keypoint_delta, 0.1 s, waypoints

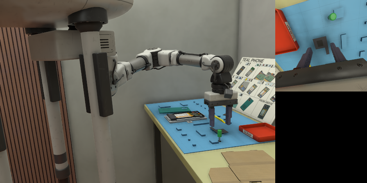R 299 304 793, -1 100 0, -99 0 -16, 55. Base. Camera 346, -1 20 98, 100 6 0

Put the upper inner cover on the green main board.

R499500501501500499501500499 B500500500
